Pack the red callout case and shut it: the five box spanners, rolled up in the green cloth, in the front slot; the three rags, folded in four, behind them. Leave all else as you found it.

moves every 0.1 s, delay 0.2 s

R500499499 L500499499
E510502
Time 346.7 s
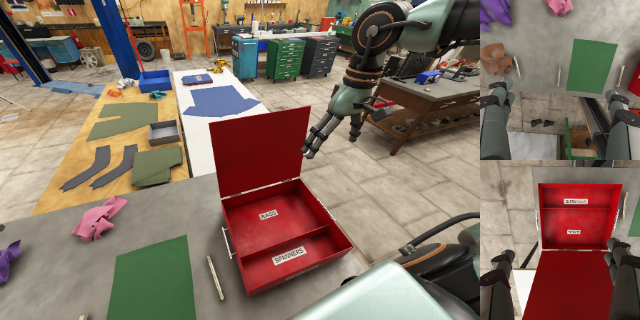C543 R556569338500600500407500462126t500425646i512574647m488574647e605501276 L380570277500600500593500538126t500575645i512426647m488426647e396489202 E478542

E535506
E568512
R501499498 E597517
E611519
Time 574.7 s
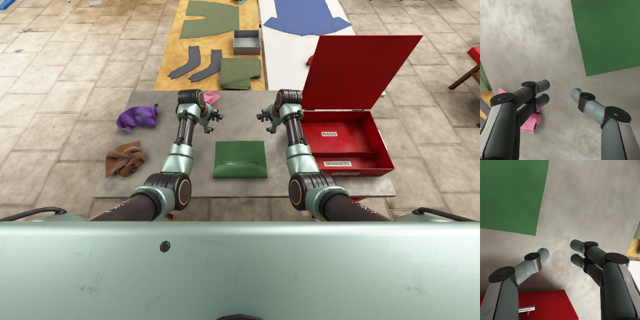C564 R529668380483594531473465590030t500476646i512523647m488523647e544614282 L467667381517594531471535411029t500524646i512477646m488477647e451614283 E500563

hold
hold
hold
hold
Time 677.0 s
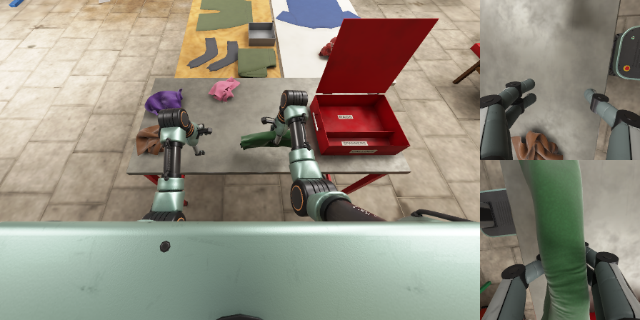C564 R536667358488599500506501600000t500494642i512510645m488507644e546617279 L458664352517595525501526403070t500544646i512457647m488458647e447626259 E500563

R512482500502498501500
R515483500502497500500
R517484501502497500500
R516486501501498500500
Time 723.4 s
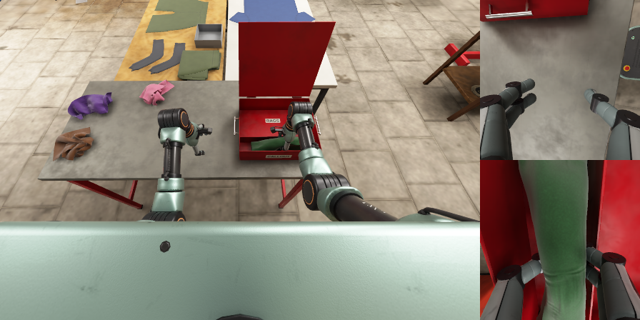C564 R548685360493600499498501600011t500487644i512517646m488515646e554615281 L457664352517595525501526403070t500544646i512457647m488458647e447626259 E500563

hold
Rm500558496
hold
hold
hold
hold
hold
hold
Ri500556496
hold
Ri500556495
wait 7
Rt500460498
hold
hold
hold
hold
Ri500557495
Rt500459498
hold
hold
hold
hold
hold
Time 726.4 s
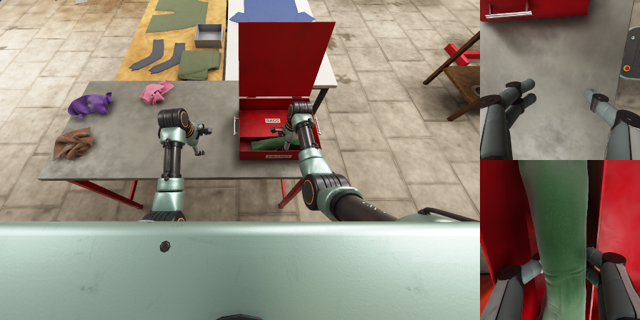C564 R548685360493600499498501600011t500488644i512517646m488515646e554615281 L457664352517595525501526403070t500544646i512457647m488458647e447626259 E500563

Rm500559495
hold
hold
hold
hold
hold
hold
Rt500458498
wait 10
R500492499t500468501i500547500m500549500
R500490500t500460499i500556496m500557496
R500487501t500468501i500547500m500549500
R499485502t500460499i500555496m500557496
R499483503t500469501i500546500m500548500
R499484503t500463498i500553495m500555495
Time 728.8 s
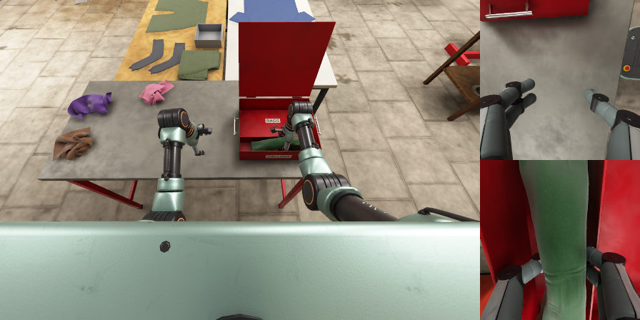C564 R548684360493600498498502600015t500485645i512519648m488517647e553615281 L457664352517595525501525403070t500544646i512457647m488458647e447626258 E500563

R499488502t500475499i500542498m500545498
R500500501t500482498i500534494m500536494
R500503502t500474497i500526493m500540490
R500501501t500485499i500506498m500524496
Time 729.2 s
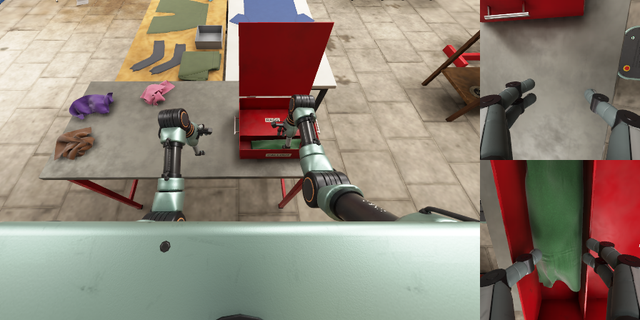C563 R549677364493600500498500600069t500463644i512559647m488540647e554615285 L458664353517595526501526403070t500544646i512457647m488458647e447626261 E500563

R500499497t500507501i500488503m500486500
Rt500525499i500477504m500461502
Rt500533496i500471503m500459499
R500499497t500524495i500479501m500473497
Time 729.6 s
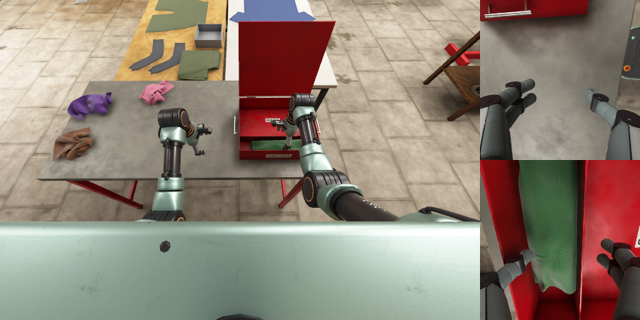C564 R548677363493600500498500600072t500462644i512556646m488546646e554615282 L457665352517595525501525403070t500544646i512457647m488458647e447626259 E500563

Rt500482503i500500499m500508502
Rt500479504i500499499m500515502
Rt500484503i500497499m500511502
R501499499t500493500i500499500m500507500
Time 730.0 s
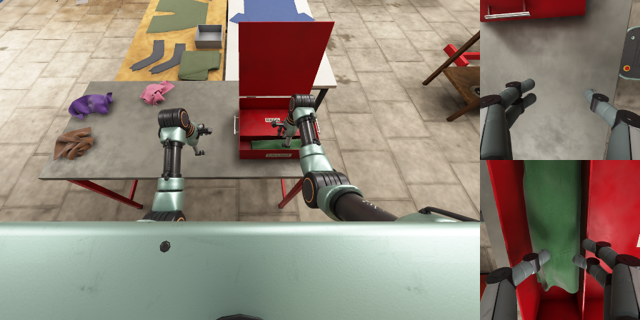C564 R548677363493600500498500600056t500465645i512542647m488534647e554615283 L458664353517595525501526403070t500544646i512457647m488458647e447626260 E500563

hold
Rt500497500m500506500
Rm500503500
Rm500501500
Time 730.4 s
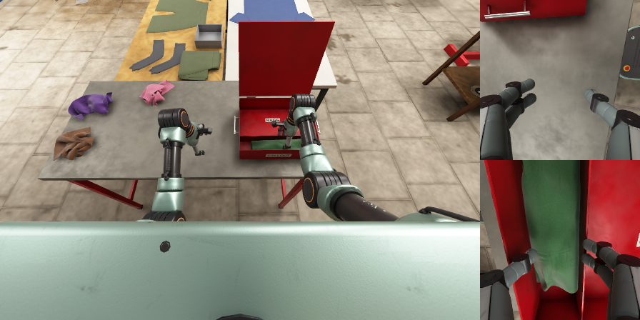C564 R549677363493600500498499600065t500459645i512540647m488541647e554615283 L457664353517595526501526403070t500544646i512457647m488458647e447626260 E500563

hold
R500499499m500499500
R500496499
R500491499
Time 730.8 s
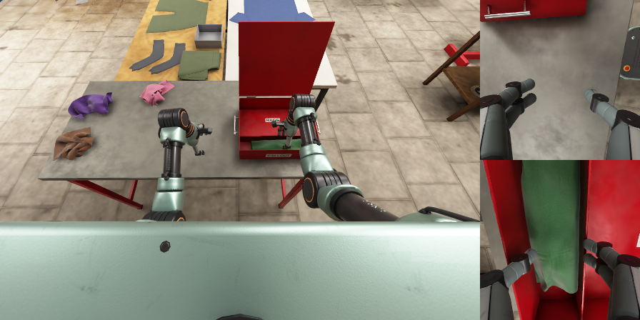C564 R549677363493600500498500600066t500458645i512541647m488541647e554615283 L457664353517595525501526403070t500544646i512457647m488458647e447626260 E500563

R500484499
R500478499
R499475499502500500500
R499475498506500500500
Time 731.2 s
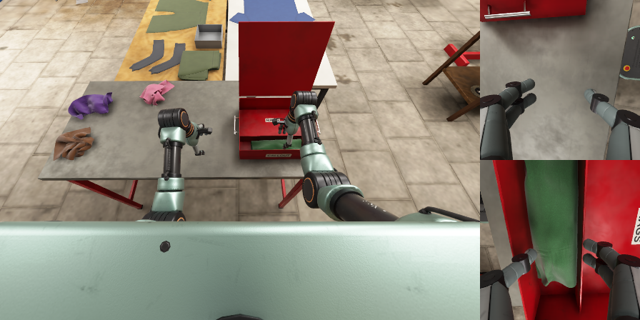C564 R549671363493600500498499600065t500458645i512541647m488541647e554615283 L457664353517595525501526403070t500544646i512457647m488458647e447626260 E500563

R499474496509501500500
R498475495510501500500
R497476495510501500500
R497479495509501500500
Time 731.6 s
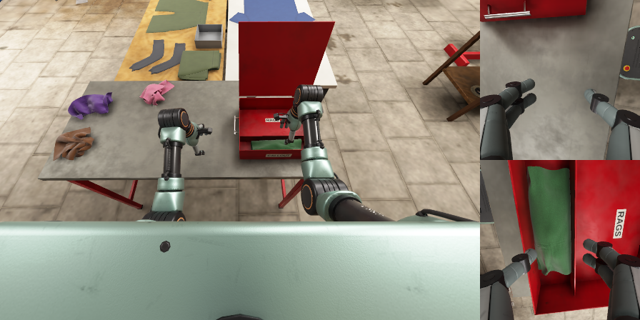C564 R548660363493599513499487599065t500458645i512541647m488541647e553618277 L457664353517595525501526403070t500544646i512457647m488458647e447626260 E500563

R498483495507500500500
R498487496505500500500
R499492497503500500500
hold
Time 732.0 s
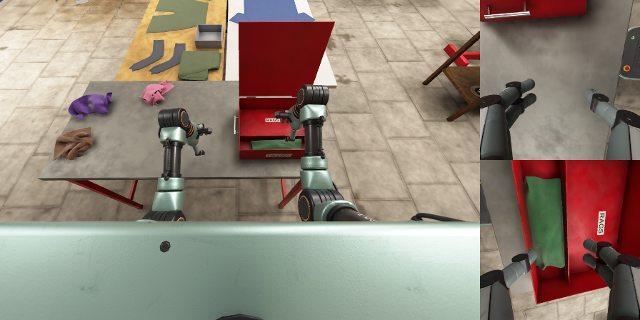C564 R547653362493597524500476597065t500458645i512541647m488541647e551621272 L458664353517595525501526403070t500544646i512457647m488458647e447626260 E500563

R500499499
hold
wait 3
R500498498
hold
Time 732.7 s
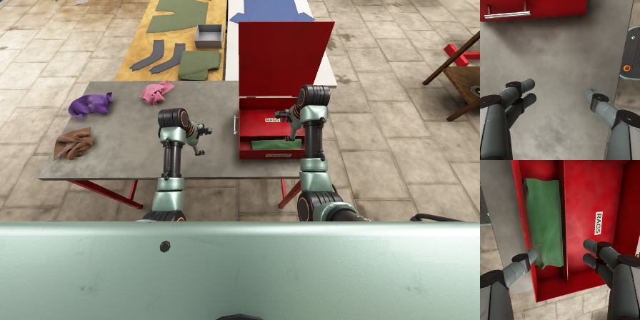C564 R547652362493597524500475597065t500458645i512541647m488541647e551621272 L457664353517595525501526403070t500544646i512457647m488458647e447626260 E500563

hold
hold
B500502500
B501508500
R499499499 B502516500
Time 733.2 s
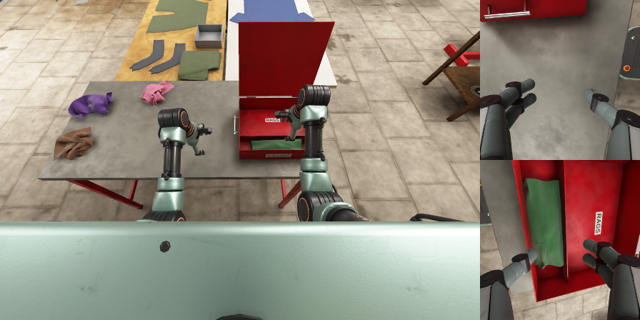C564 R547652361493597524500475597065t500458645i512541647m488541647e550621271 L457664353517595525501526403070t500544646i512457647m488458647e447626260 E500563

B504524500
B505533500
B506540500
B507548500
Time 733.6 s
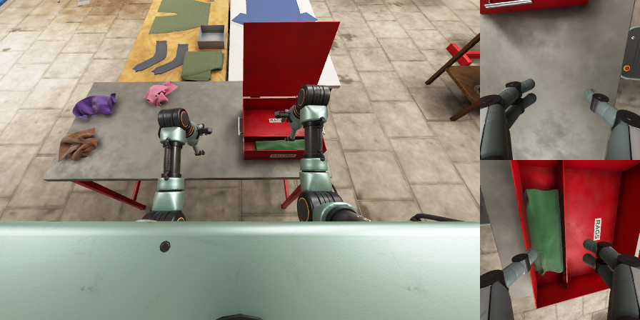C564 R546652362493597525500475597065t500458645i512541647m488541647e549621272 L457664353517595526501526403070t500544646i512457647m488458647e446626260 E500563

B508553500
B508559500
B509561500
B509565500
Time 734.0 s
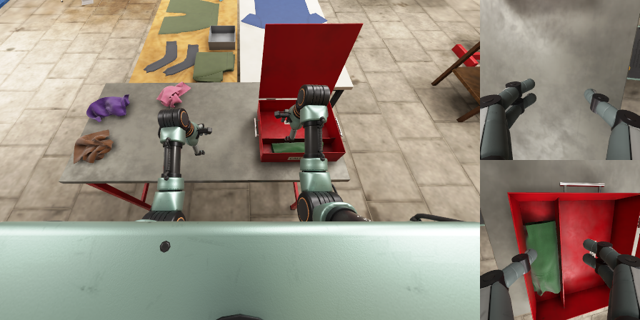C564 R547652361493597524500475597065t500458645i512541647m488541647e550621272 L457664353517595525501526403070t500544646i512457647m488458647e446626260 E500563

B510569500
B510570500
B510570501
B510570501
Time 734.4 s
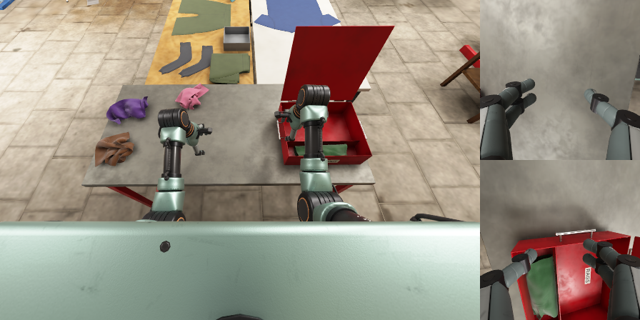C564 R547652361493597525500475597065t500458645i512541647m488541647e550621272 L457664353517595525501526403070t500544646i512457647m488458647e447626260 E500563

B510567500
B510565500
B509561500
B508555500
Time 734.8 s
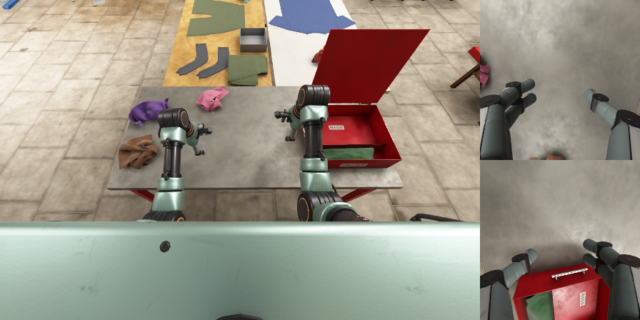C564 R547652361493597524500475597065t500458645i512541647m488541647e551621272 L458664353518595525501526403070t500544646i512457647m488458647e448626260 E500563

B507550500
B506543500
B505538500
B504529500
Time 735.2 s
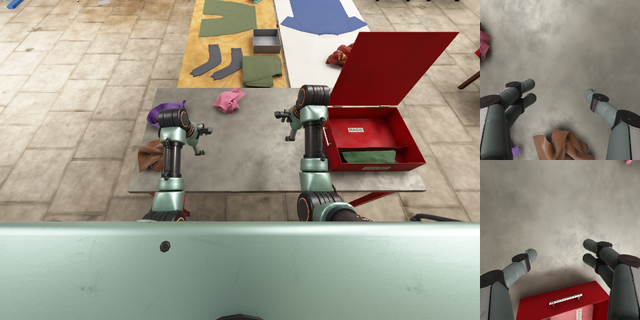C564 R547652361493597524499475597065t500458645i512541647m488541647e551621271 L458665353518595525501526403070t500544646i512457647m488458647e448626260 E500563

B503521500
B502512500
hold
hold
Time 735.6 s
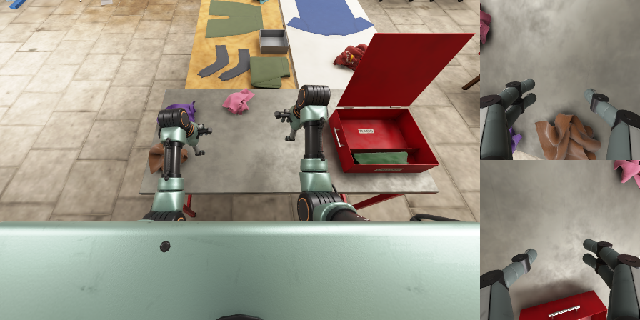C564 R548652361494597524499475597065t500458645i512541647m488541647e552621271 L458665353518595525501526403070t500544646i512457647m488458647e449626260 E500563

hold
hold
hold
hold
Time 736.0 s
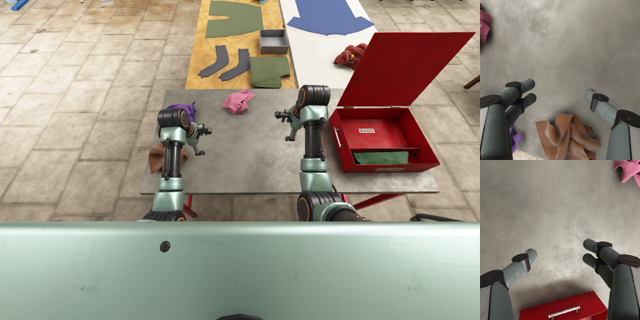C564 R547652361493597524500475597065t500458645i512541647m488541647e550621272 L457664353517595525501526403070t500544646i512457647m488458647e446626260 E500563

hold
hold
hold
B501500500
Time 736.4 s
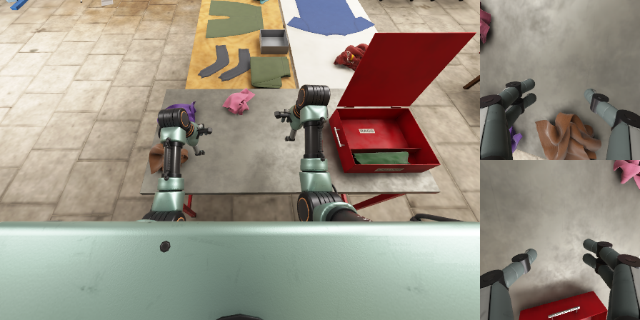C564 R547652361493597524500475597065t500458645i512541647m488541647e551621271 L458664353517595525501526403070t500544646i512457647m488458647e447626260 E500563

B509503500
B522509500
B536514500
B545518500
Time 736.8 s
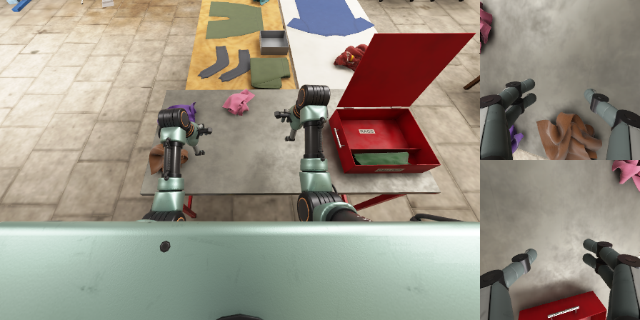C563 R546652363493597525500475597065t500458645i512541647m488541647e549622275 L457664354517595526501526404070t500544646i512457647m488458647e446626263 E500563

B549519500
B547518500
B540515500
B527511500
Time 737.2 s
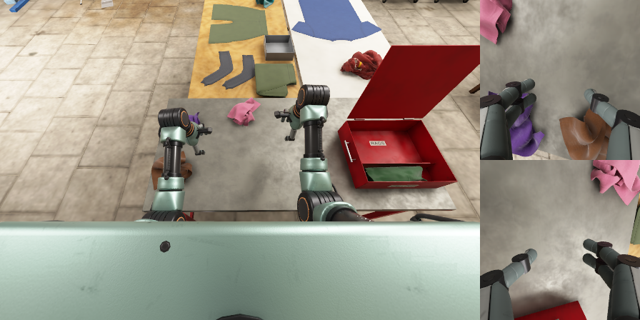C564 R547653361493597524499476597065t500458645i512541647m488541647e551621270 L458665352518595525501525403070t500544646i512457647m488458647e448626258 E500563

B512505500
hold
hold
hold
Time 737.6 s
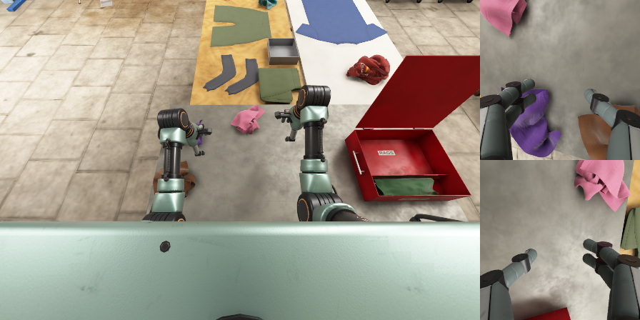C564 R547652360493597524499476597065t500458645i512541647m488541647e551622269 L458664351518595525501525403070t500544646i512457647m488458647e448626257 E500563

hold
hold
hold
hold
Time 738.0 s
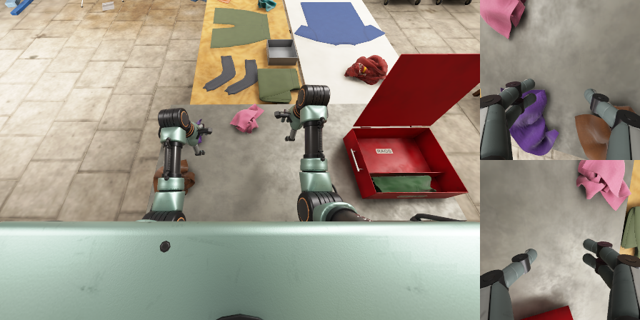C564 R547652362493597524500475597065t500458645i512541647m488541647e550621272 L457664353517595525501526403070t500544646i512457647m488458647e447626260 E500563

hold
hold
R496502500503498501500t500503500i500498500m500497500
R491506503506496501500t500510500i500490500m500490500
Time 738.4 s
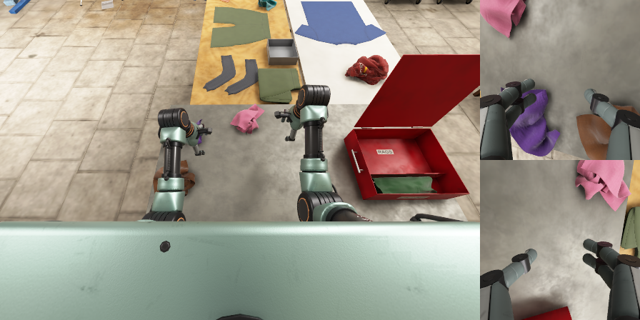C564 R547652361493597525500475597065t500458645i512541647m488541647e550621272 L457664353517595526501526403070t500544646i512457647m488458647e447626260 E500563

R485510504509494502500t500507500i500495500m500495500
R481512504512492503500t500502500
R480513504513491503500t500502500i500498500m500498500
R481513504514491503500t500512498i500490499m500491499
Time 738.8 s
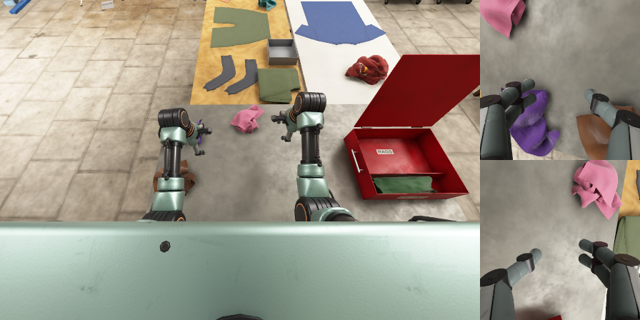C564 R541656363488593536492463593053t500465645i512535647m488535647e548624265 L458664353517595525501526403070t500544646i512457647m488458647e447626260 E500563

R480514504514491504500t500503500i500497500m500497500
R481514505513491504500t500506499i500495499m500495499
R481514505514491505500t500497501i500501500m500501500
R480514505514491505500t500497501
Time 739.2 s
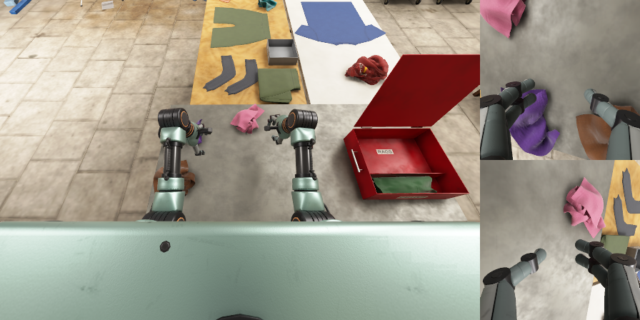C564 R532662367478583551482445582041t500471645i512530646m488530646e545626258 L458664353517595525501526403070t500544646i512457647m488458647e447626260 E500563

R481514505513491504500
R480514505513492504500
R480514505514492504500
R481513505514491504500
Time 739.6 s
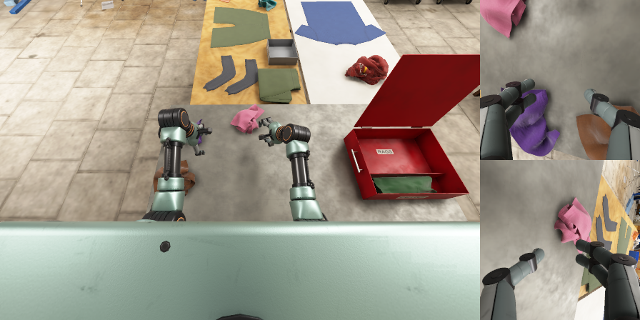C564 R523669370465570562477429566044t500469646i512530646m488530646e545627253 L458664353517595525501526403070t500544646i512457647m488458647e447626260 E500563

R483512504512492503500
R486510504510494502500
R489507503508495501500
R493505501506496501500
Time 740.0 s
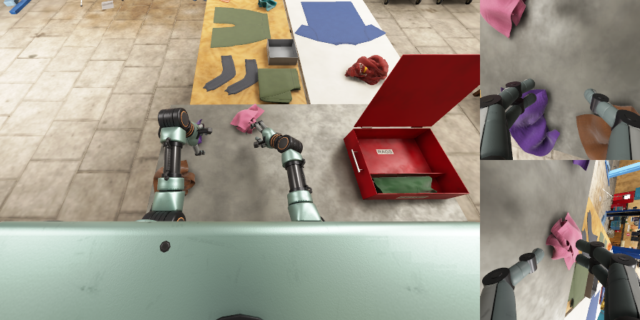C564 R515674372455556569473417550044t500468646i512530646m488530646e545627253 L458664353517595525501526403070t500544646i512457647m488458647e447626260 E500563

R497502500
R499500499
L500499499
hold
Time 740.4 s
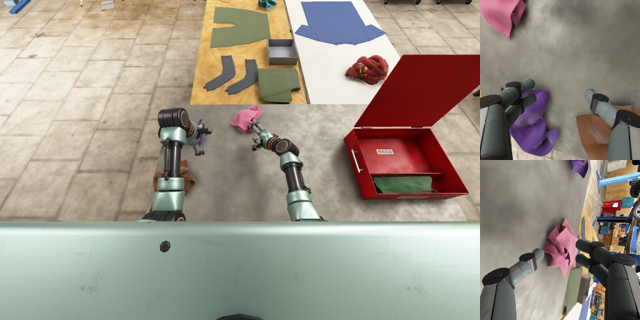C564 R513676373452552571473415544045t500468646i512530646m488530646e545627254 L457664353517595525501526403070t500544646i512457647m488458647e447626260 E500563

Rt500502500i500498500m500498500
R498501500t500505499i500497500m500497500
R496504502t500502500i500498500
R494507504t500506499i500496500m500496500
R493509505500500501500t500499500i500500501m500500501
R493509506501500502500i500501500
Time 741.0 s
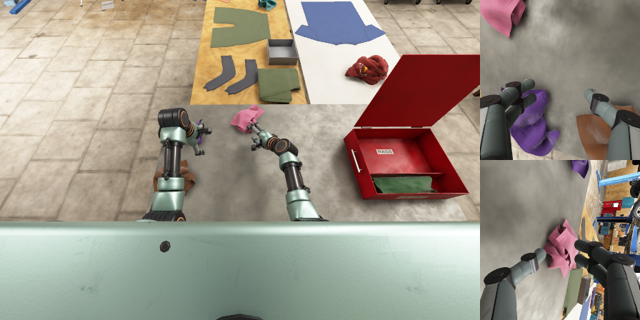C564 R512677374452552571473415544039t500472645i512528646m488528646e545626256 L457664353517595525501526403070t500544646i512457647m488458647e447626260 E500563

R493509507500499503500m500501500
R493508508500499502500
R493507508500500502500
R493505508500500502500
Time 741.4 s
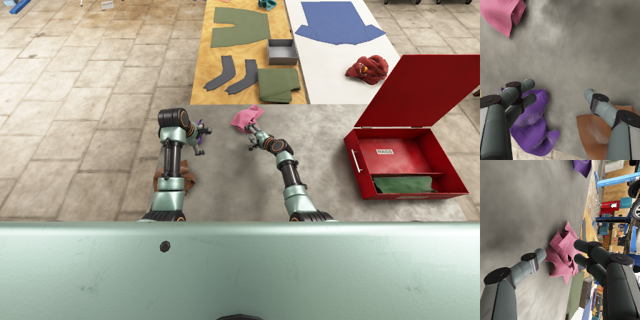C564 R509682377450550570475414544039t500471645i512528646m488528647e545625262 L457664353517595525501526403070t500544646i512457647m488458647e447626260 E500563

R494503508
R495502508500499499500
R495501508500499497500
R495499510500500496500
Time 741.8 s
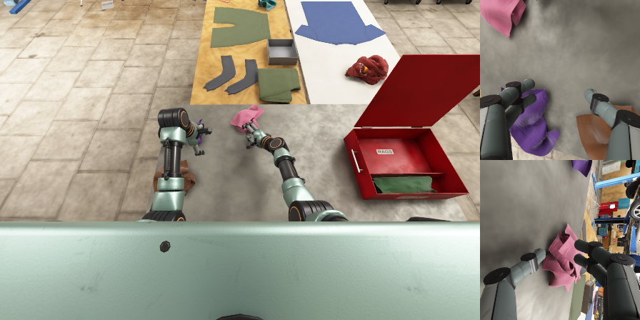C564 R506684381449549570476413544040t500471645i512528646m488528646e544622268 L457664353517595525501526403070t500544646i512457647m488458647e447626260 E500563

R495499510500500496500
R496499511500500497500
R496498512500500497500
R497497511
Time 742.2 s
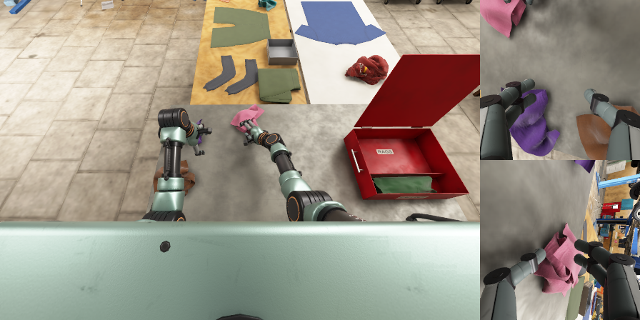C564 R504685386451552570472415544040t500471645i512528646m488528646e543619275 L457664353517595525501526403070t500544646i512457647m488458647e447626260 E500563

R497497510
R498495508
R498492506
R498493504
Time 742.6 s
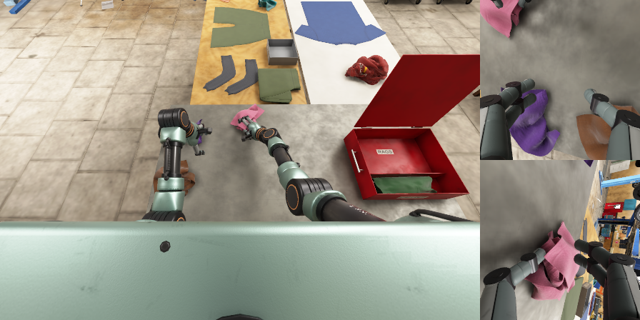C564 R503684391452553570470415544040t500471645i512528646m488528646e543615281 L457664353517595525501526403070t500544646i512457647m488458647e447626260 E500563

R498495502t500503500i500497500m500498500
Rt500505499i500496499m500496499
R501498499t500502500i500497500m500497500
R501500498t500503500i500497500m500497500
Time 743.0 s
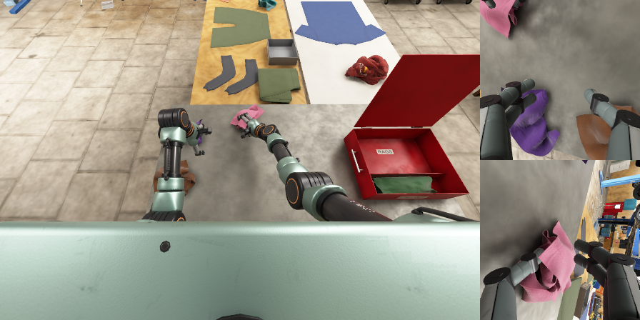C564 R502682393452553570470415544037t500472645i512527646m488527646e542613283 L457664353517595525501526403070t500544646i512457647m488458647e447626260 E500563

R501500498t500510497i500492498m500492498
R501500497t500504500i500496500m500496500
R502501497t500502500i500498500m500498500
R502501497t500508498i500494499m500494499
